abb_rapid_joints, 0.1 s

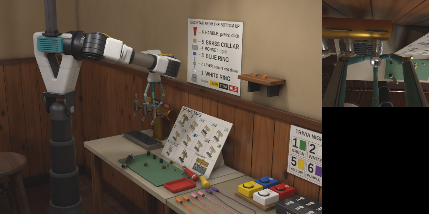R joints 66 41 -74 97 72 -92 -157, 599 -207 248, -1 0 -100, -86 -51 0, 32, tips 0 -20 199, 19 13 199, -21 13 199. Torso joints 528. Base. Camera -1595 -1310 882, 87 42 -25, 43 -90 0
MoveAbsJ [65.9,40.9,-74.0,97.3,72.1,-92.2,-157.5], vmax, fine, tool0;
g_MoveTo 32.4;
Set_thumb [0.0,-20.3,199.0];
Set_index [19.4,12.7,199.3];
Set_middle [-20.6,12.8,199.3];
Set_torso [528.2];
Set_base [0.0,0.0,0.0];

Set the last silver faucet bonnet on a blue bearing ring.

MoveAbsJ [65.7,40.9,-74.3,97.1,71.8,-91.5,-157.4], vmax, fine, tool0;
g_MoveTo 17.7;
Set_thumb [0.0,-12.8,197.1];
Set_index [9.3,7.5,196.3];
Set_middle [-10.4,6.8,196.3];
Set_torso [527.2];
Set_base [0.0,0.1,0.0];
